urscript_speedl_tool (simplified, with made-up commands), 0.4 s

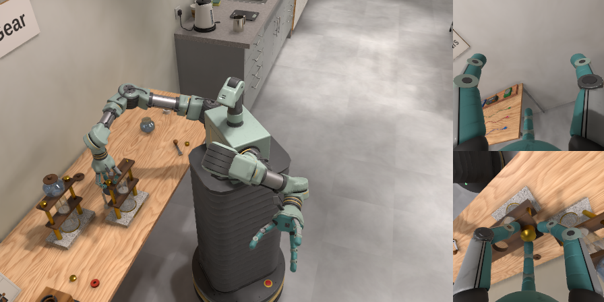R -530 1228 1200, 0 100 0, -100 0 -9, 35, tips 0 -25 147, 22 13 146, -22 13 147. L 143 956 651, -30 7 -95, -95 0 30, 142, tips 0 82 147, 71 -41 147, -71 -41 147. Base. Camera 1500, -1 66 75, 100 1 0

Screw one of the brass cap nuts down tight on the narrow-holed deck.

right: speedl(in_tool([0.001, 0.000, 0.000, 0.00, 0.02, -1.99]), a=5)
right: rq_move(192)
right: set_thumb([0.000, 0.000, 0.000])
right: set_index([0.000, 0.000, 0.000])
right: set_middle([0.000, 0.000, 0.000])
left: speedl(in_tool([0.000, 0.000, 0.000, 0.00, 0.00, 0.00]), a=5)
left: rq_move(0)
left: set_thumb([0.000, 0.000, 0.000])
left: set_index([0.000, 0.000, 0.000])
left: set_middle([0.000, 0.000, 0.000])
set_base([0.000, 0.000, 0.000])
